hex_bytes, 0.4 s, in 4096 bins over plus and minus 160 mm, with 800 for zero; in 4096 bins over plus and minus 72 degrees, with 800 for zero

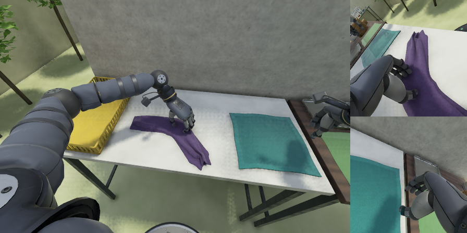R 491 419 322, 0 100 0, 55 0 84, 42, tips 15 18 124, 21 75 126, 4 75 125, -13 76 122, -27 78 109. L 19 509 407, 1 100 0, -84 1 55, 42, tips 15 -18 124, 21 -76 125, 4 -76 125, -12 -76 121, -28 -78 109. Base. Camera 531, 0 74 68, 100 0 0

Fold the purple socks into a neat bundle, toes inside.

7FD7FB7FD8008008009008008008008008008008008008008008008008008008007FF80183E8008008008E7800800800800800800800800800800800800800800800800800800
